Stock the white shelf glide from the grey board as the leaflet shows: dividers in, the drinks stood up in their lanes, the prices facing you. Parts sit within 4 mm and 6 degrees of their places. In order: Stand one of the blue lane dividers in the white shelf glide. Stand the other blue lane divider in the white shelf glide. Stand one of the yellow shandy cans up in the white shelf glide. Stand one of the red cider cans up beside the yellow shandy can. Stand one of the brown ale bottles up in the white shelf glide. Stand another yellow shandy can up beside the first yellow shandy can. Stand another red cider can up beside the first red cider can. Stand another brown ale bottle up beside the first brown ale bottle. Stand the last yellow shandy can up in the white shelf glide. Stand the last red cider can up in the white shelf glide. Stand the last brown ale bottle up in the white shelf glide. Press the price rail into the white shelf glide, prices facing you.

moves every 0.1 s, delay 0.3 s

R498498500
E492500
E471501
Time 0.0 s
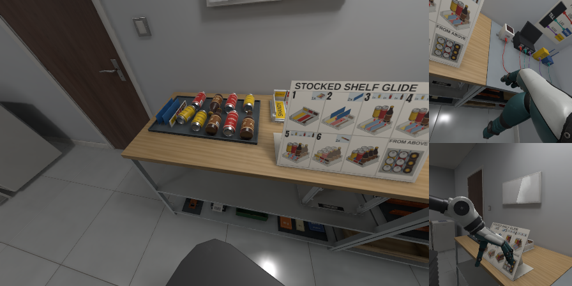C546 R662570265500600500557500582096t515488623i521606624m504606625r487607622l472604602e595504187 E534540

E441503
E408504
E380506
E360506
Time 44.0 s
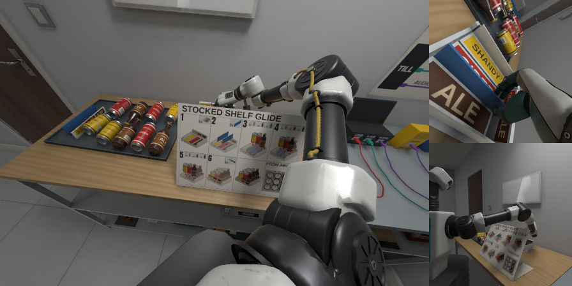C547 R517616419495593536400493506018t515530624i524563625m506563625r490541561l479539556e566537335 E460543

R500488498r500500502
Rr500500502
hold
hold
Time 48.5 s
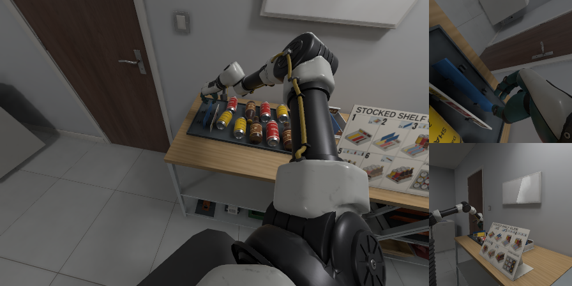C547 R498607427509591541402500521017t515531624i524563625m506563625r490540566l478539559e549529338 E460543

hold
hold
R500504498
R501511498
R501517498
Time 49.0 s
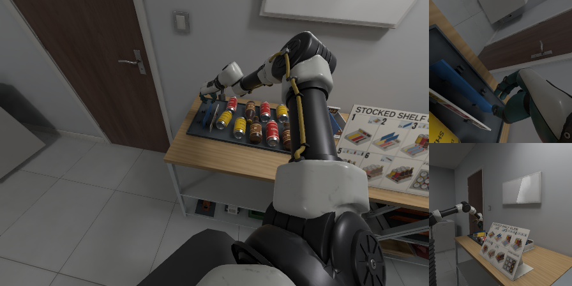C547 R498607427508591541402499521017t515531624i524563625m506563625r490540566l478539559e548529338 E460543

R500518499
R500516498
R500512498t500504500i500495500m500495500
R500506498
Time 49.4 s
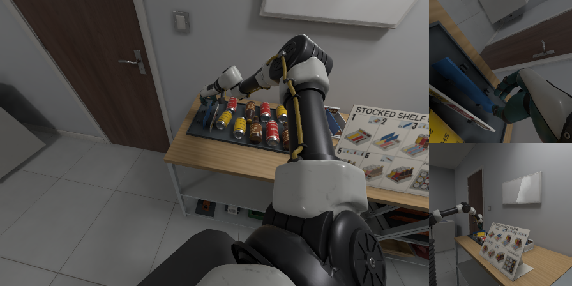C547 R498611427508591541402499521017t515531624i524563625m506563625r490540566l478539559e547530339 E460543

Rt500504500i500495500m500495500
Rt500504500i500495500m500495500
Rt500504500i500495500m500495500
Rt500504500i500494500m500495500
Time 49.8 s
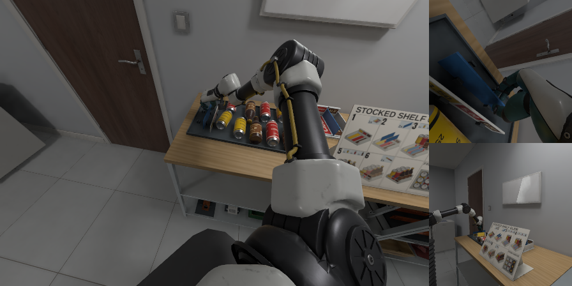C547 R498617427508591541402499521010t515534624i524559625m506559625r490540566l478539559e545532340 E460543

Rm500496500
Rt500505498i499498498m500498498
Rt501511496i498497498m500496497r500500497l501501498
Rt502515494i498495497m499495496
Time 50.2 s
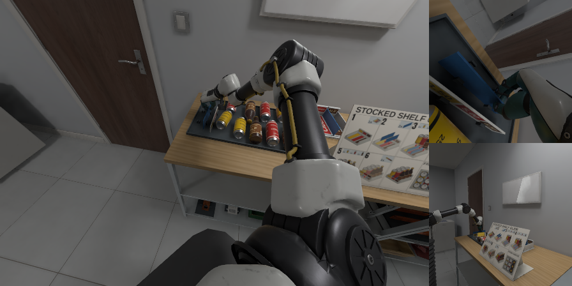C547 R498618427508591541402499521002t515537625i524554626m506554626r490540566l478539559e545532340 E460543

Rm499494497r500500497l501501497
Ri498493498m499493497r500500497
R500494498t501512496l500500498
R500487498r500500497l500500498
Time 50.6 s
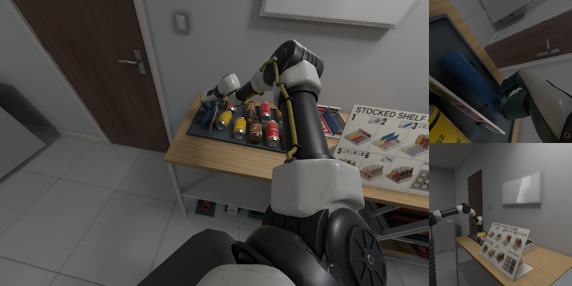C547 R498618427508591541402499521000t515539624i524553625m506553625r490541563l479540557e545532340 E460543

R500480499
R500474498t502513495r500501497l500501498
R500470498
R500464498r499501498l500501498
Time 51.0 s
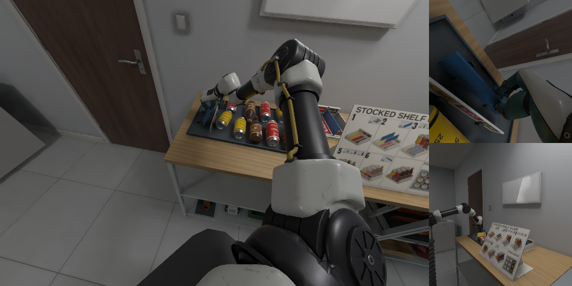C547 R498615427508591541402499521000t515538624i523553626m506553625r490540560l479540554e547531339 E460543

R500464498
R500470498
R500481498t501513496r500501499l500501499
R500490499
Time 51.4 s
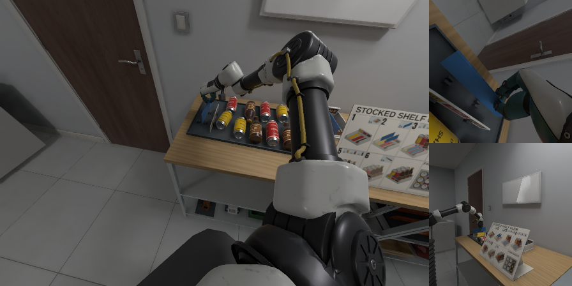C547 R498604427508591542402499521000t515539624i523553626m506553625r490541558l479541553e549528338 E460543

hold
hold
hold
hold
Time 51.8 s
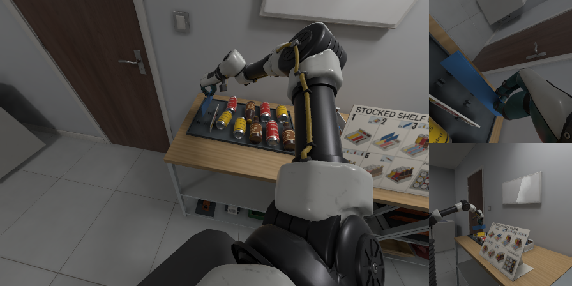C547 R498596427509591541402499521000t515539624i523553626m506553625r490542556l478542551e550525336 E460543

B499498500
B497495499
B495491498
B492487497
R501498498500500500500 B490484496
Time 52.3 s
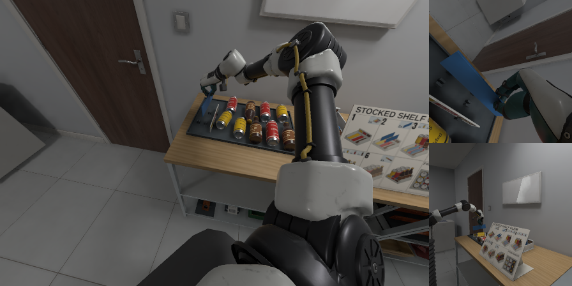C547 R498596427509591541402500521000t515539624i523553626m506553625r490542556l478542551e551525336 E460543

B488481495
B486477495
B484474494
B482472493
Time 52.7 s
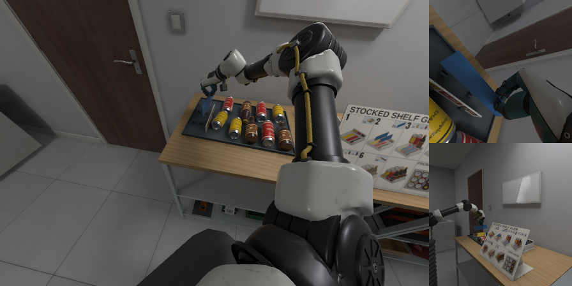C547 R499596427509591541402500521000t515539624i523553626m506553625r490542556l478542551e551525336 E460543

B481469493
B479467493
B478465492
B477463491
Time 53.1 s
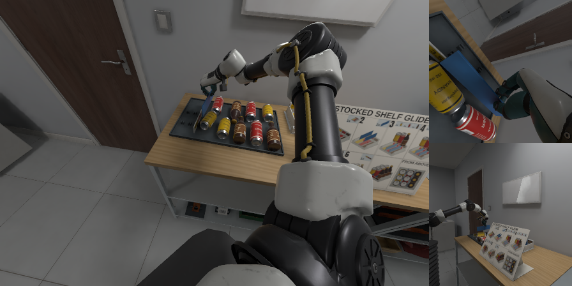C547 R499596427509591541402500521000t515539624i523553626m506553625r490542556l478542551e551525336 E460543

B476462490
B475460490
B475460491
B475460491
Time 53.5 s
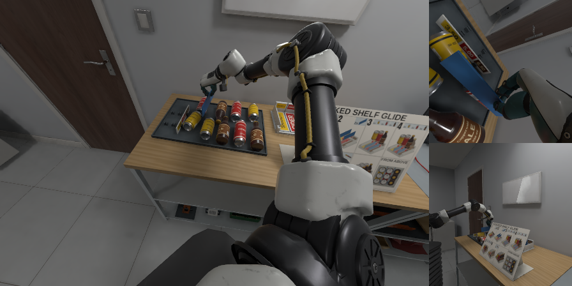C547 R498596427509591541402500521000t515539624i523553626m506553625r490542556l478542551e550525336 E460543

B474459490
B474459490
R501497498 B475459491
B476460491
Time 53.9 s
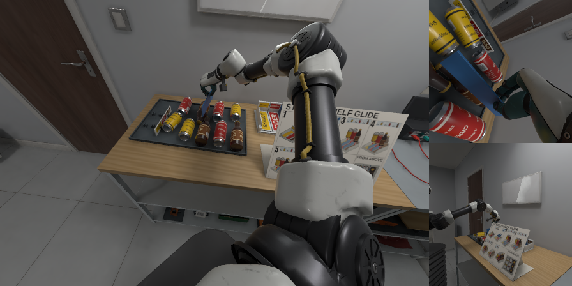C547 R498596427509591541402500521000t515539624i523553626m506553625r490542556l478542551e550525336 E460543

Rt500513495m500495497r500501499 B476462491
B477464491
B478465492
B480468493
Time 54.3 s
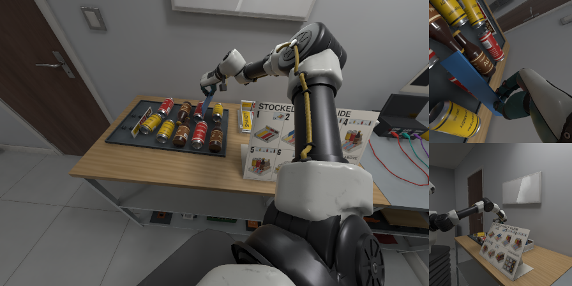C547 R498596427509591541402500521000t515539624i523553626m506553625r490542556l478542551e550525336 E460543

B482470493
B483473493
B485476494
B487479495
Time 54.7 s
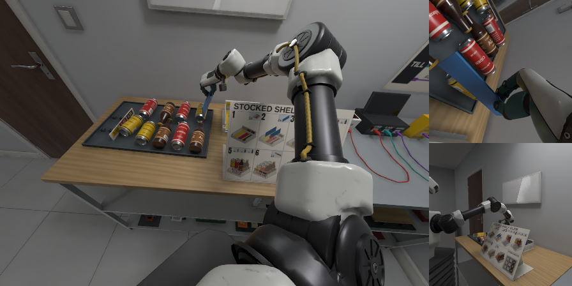C547 R498596427509591541402500521000t514539624i523553626m506553625r490543556l478542551e550525336 E460543

B489482496
B491486497
B493489498
B496493498
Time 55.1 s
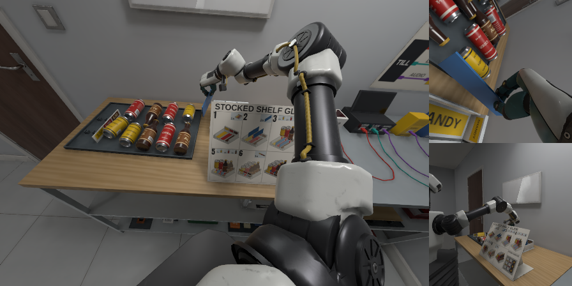C547 R498596427509591541402500521000t514539624i523553626m506553625r490543556l478542551e549525336 E460543

B498496499
hold
hold
hold
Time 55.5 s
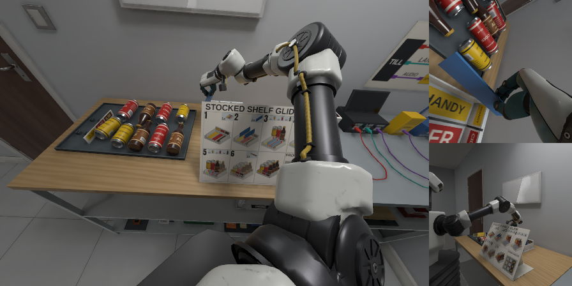C547 R498596427509591541402500521000t514539624i523553626m506553625r490543556l478542551e549525336 E460543

hold
R508497495499497501500
R517497492498493502500
R526497489497489504500
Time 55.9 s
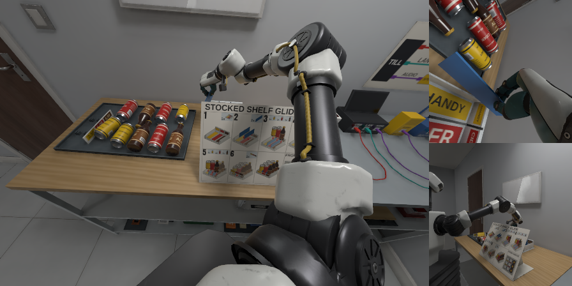C547 R498596427509591541402500521000t514539624i523553626m506553625r490543556l478542551e550525336 E460543

R530498487496488505500
R527497489497489504500
R520497491498492502500
R510498494498495501500
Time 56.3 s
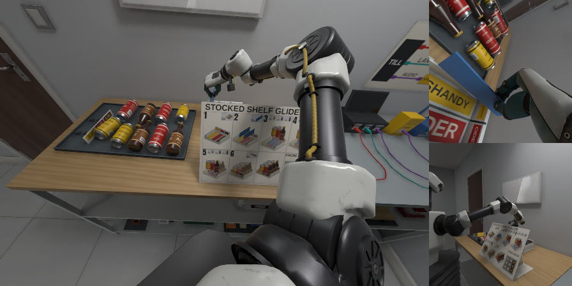C547 R506596424500592539401496510000t514539624i523553626m506553625r490543556l478542551e559528335 E460543

hold
hold
hold
hold
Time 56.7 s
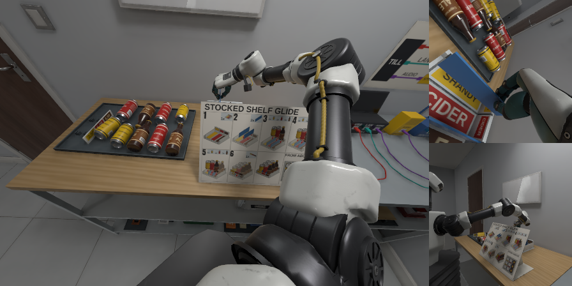C547 R512596422493593536400493500000t514539624i523553626m506553625r490543556l478542551e562530334 E460543

R501501499
R501505499
R500507500500501500500
R500506500
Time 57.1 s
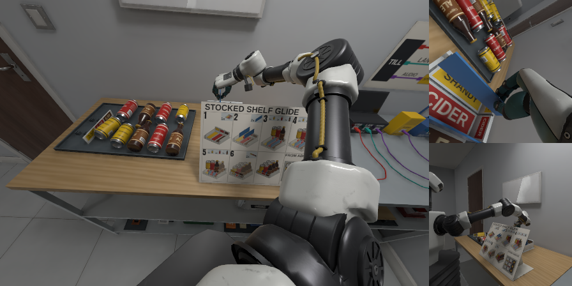C547 R512596422493593535400493500000t514539624i523553626m506553625r490543556l478542551e563530334 E460543

R500504499
R500503498
R498501498
R497500498
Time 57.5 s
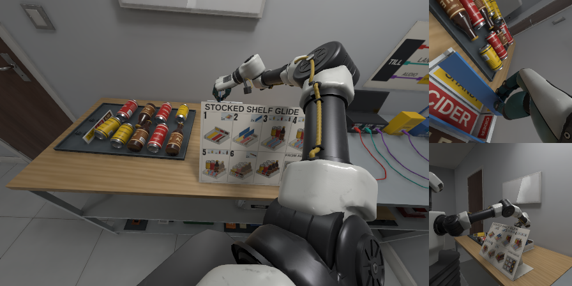C547 R512600422494593535400493501000t514539624i523553626m506553625r490543556l478542551e562532335 E460543

R498500498
R500502498
R501504498
R501505497
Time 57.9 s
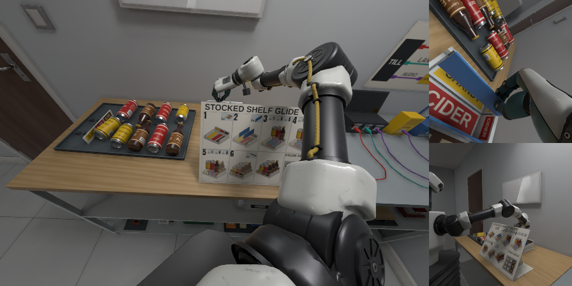C547 R512601423494593535400493501000t514539624i523553626m506553625r490543556l478542551e561532336 E460543

hold
R500499498
hold
hold
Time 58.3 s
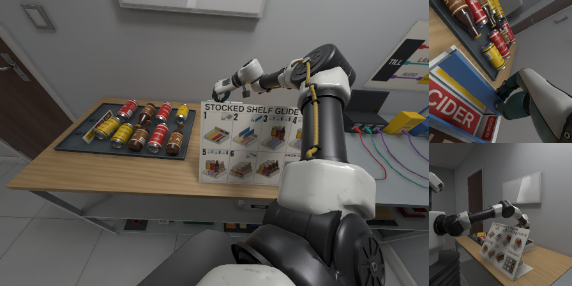C547 R512604422494593535400493501000t514539624i523553626m506553625r490543556l478542551e561533336 E460543

R500505498
R500513498
R499520498
R499520498
R500516498
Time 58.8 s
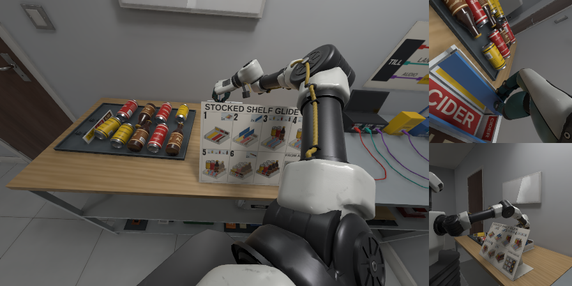C547 R512606423494593535400493501000t514539624i523553626m506553625r490543556l478542551e560534337 E460543

R500511498
R500507498
R500506498t501512496i499493497m499494498
R500504500
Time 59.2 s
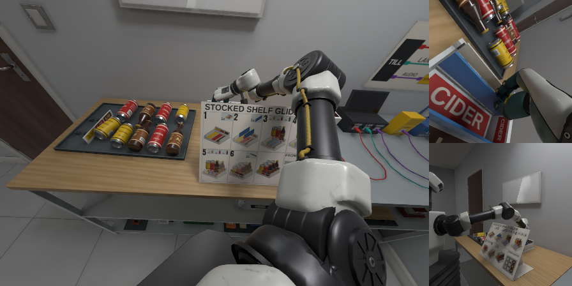C547 R512613422494593535400493501000t514539624i523553626m506553625r490543556l478542551e558537338 E460543

R500503501
R500501500
hold
hold
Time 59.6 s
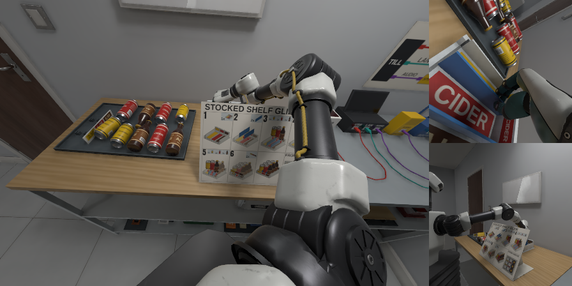C547 R512617423494593535400493501000t514539624i523553625m506553625r490543556l478542551e557538339 E460543

Rt501506498i499497499m500497499
Rt500499500i500499500m500499500
Rt500498500i500502500m500502500
Rt500496500i500504500m500504500
Rt500493500i500512501m500510500r500499502l500499501
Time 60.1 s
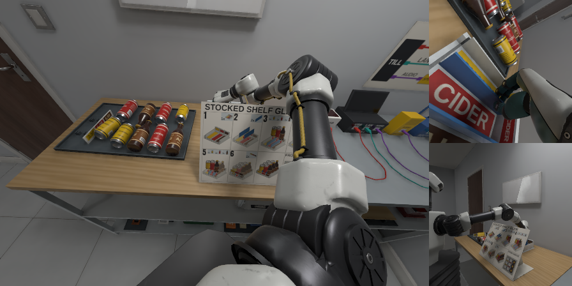C547 R512618423494593535400493501000t514538624i523553626m506553626r490543556l478542551e556539339 E460543

Ri500508500m500508500r500496503l501498505
Rt501497500r500498506l500499503
Rr500499504l501498505
R500493498r500500503l500499504
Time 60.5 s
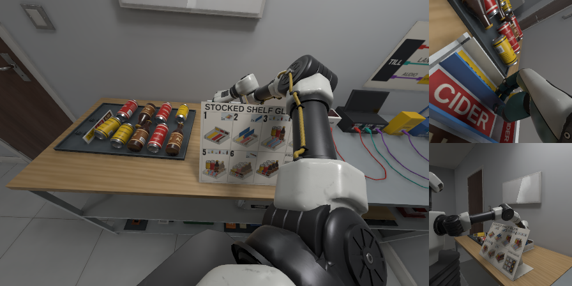C547 R512618423494593535400493501013t514532624i524561626m506560626r490542557l478542552e556539339 E460543

R500485498r500500502
R500474498t500495500i500506500m500505500r500500502l500500502
R500467496r500500502
R501461493501501498500i500504500r500500502
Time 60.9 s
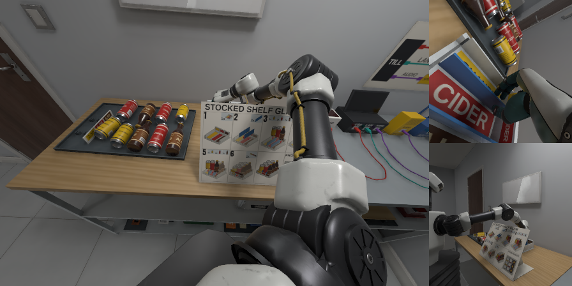C547 R512616423494593535400493501017t515531624i523563625m506563626r490540562l478539558e556538339 E460543

R503458488502503496500r500500502l501500501
R503456485502503495500r500500502
R503456483502503494500
R503457483502503494500
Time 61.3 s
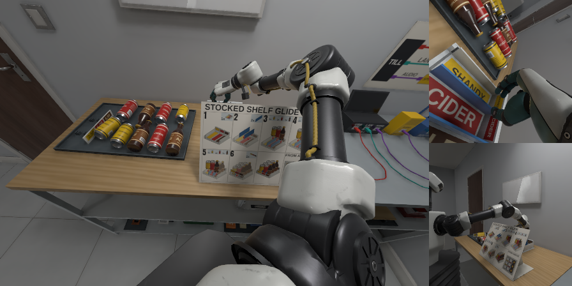C547 R512603422496593536400495502027t515526624i524568625m506568626r490540565l478539559e561533336 E460543

R503458484502504494500
R503464486501503495500
R502471489501502496500
R501482492500501497500
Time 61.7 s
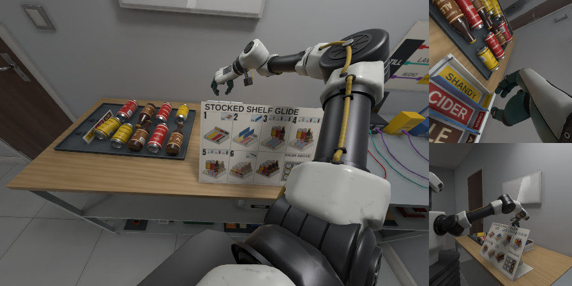C547 R514586416505592540400502506027t515526624i524568625m506568626r490540566l479539560e569525330 E460543

hold
R500497498
hold
hold
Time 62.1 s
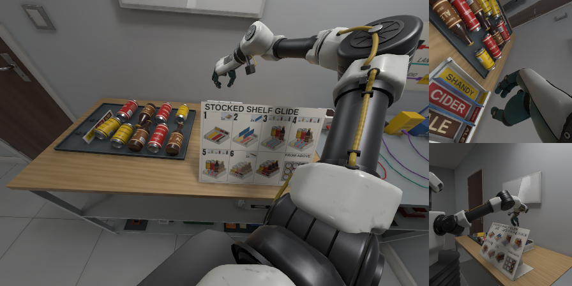C547 R515576413511591541401508509027t515526624i524568625m506568626r490540566l479539560e572520326 E460543

R500497497
R500492497e501497500
R500484497e501488499
R500475498501500501500e499480499
R500470498e498476499
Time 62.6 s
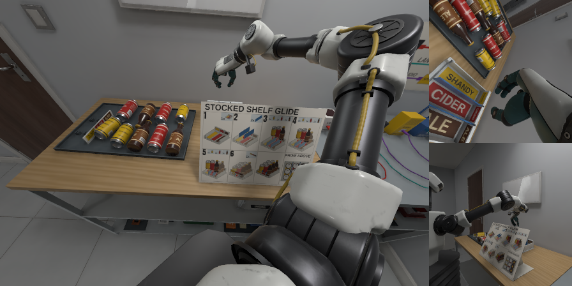C547 R515576413511591541401508509027t515526624i524568625m506568626r490540566l479539560e572520325 E460543

R500472498e497476499
R500477498e497477500
R500479499e497478500
R499479499e497478501
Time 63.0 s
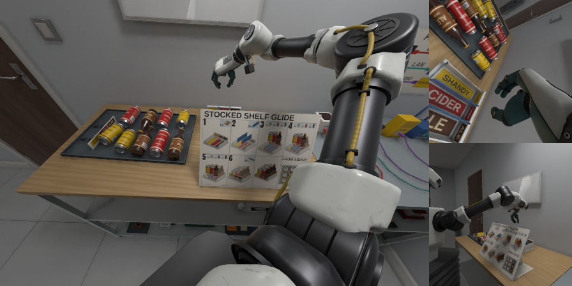C546 R513574415510591541401507509027t515526624i524568625m506568626r490540566l479539560e570519327 E460543

R499482498500500499500e497479501
R499491498e498488502
hold
hold
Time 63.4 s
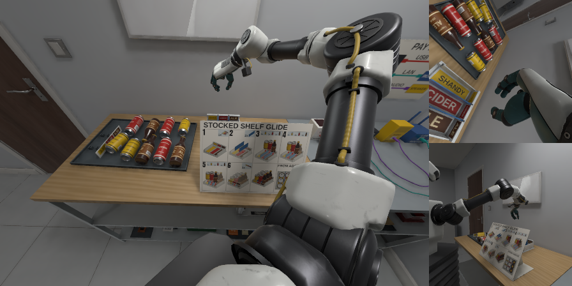C545 R510575418510591541401507509027t515526624i524568625m506568626r490540566l479539560e566519329 E460543

hold
hold
hold
B500501500
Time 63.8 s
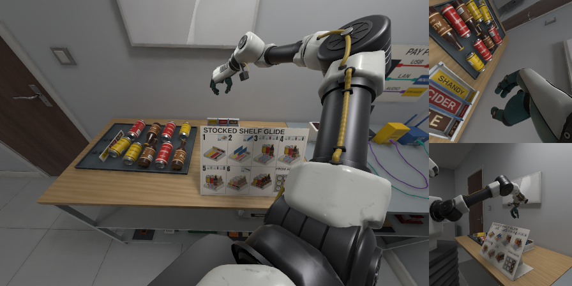C545 R510578419511591541401508509027t515526624i524568625m506568626r490540566l479539560e565520331 E460543

B500507499
B500517499
B501529498
B502539497
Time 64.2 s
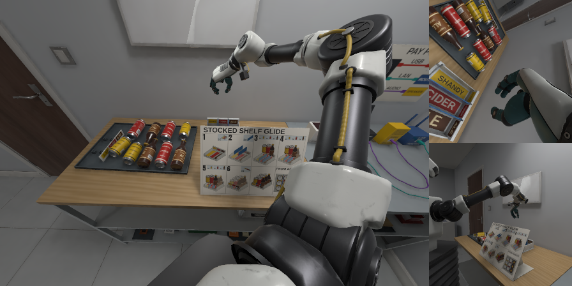C545 R509577418511591541401508509027t515526624i524568625m506568626r490540566l479539560e564520330 E460543

B502548496
B502554496
B502561496
R502499499 B502565495
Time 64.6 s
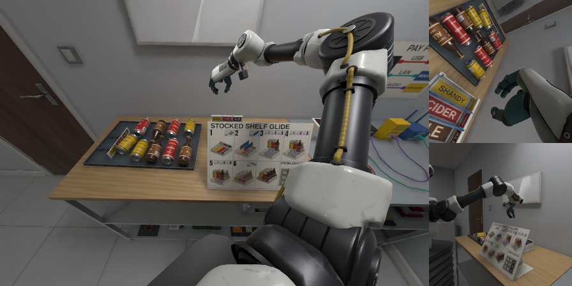C545 R508577418511591541401508509027t515526624i524568625m506568626r490540566l479539560e565519331 E460543

B502567495
B502566495
B502566495
B503563495
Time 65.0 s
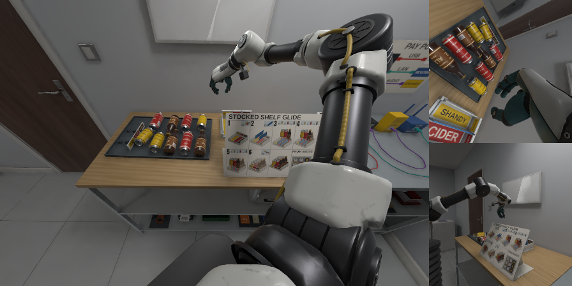C545 R509577418511591541401508509027t515526624i524568625m506568626r490540566l479539560e567520332 E460543

B502556496
B502550497
B501541497
B501530498
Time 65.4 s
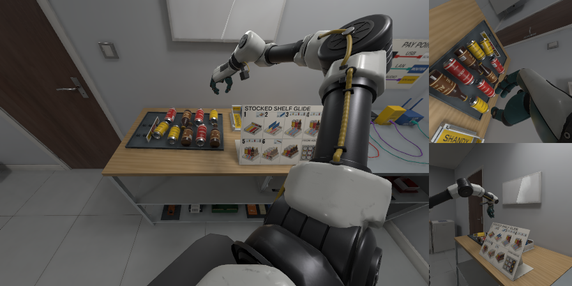C544 R510577419511591541401508509027t515526624i524568625m506568626r490540566l479539560e568520333 E460543

B501521499
B500509499
hold
hold
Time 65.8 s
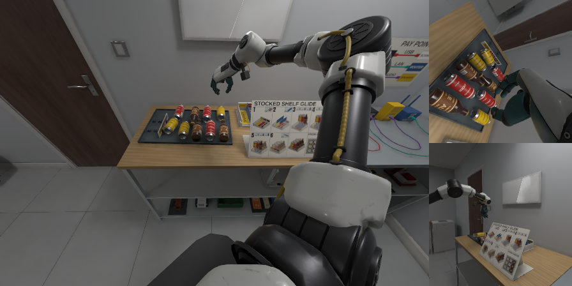C544 R511577419511591541401508509027t515526624i524568625m506568626r490540566l479539560e567520332 E460543

hold
hold
hold
hold
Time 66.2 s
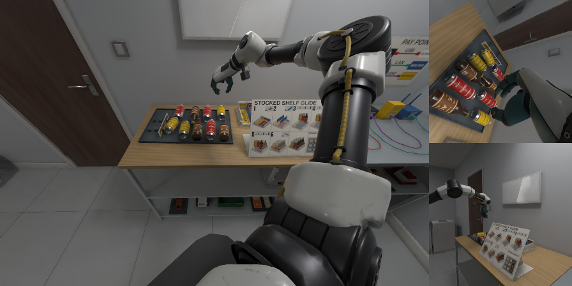C545 R510578419510591541401507509027t515526624i524568625m506568626r490540566l479539560e564520330 E460543

hold
hold
hold
hold
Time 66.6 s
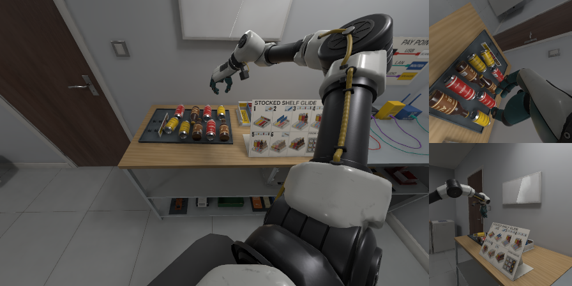C545 R510577418511591541401508509027t515526624i524568625m506568626r490540566l479539560e565520330 E460543

hold
R497496498501500501500
R493494498503499503500
R488491499504498506500
R483487499506498509500
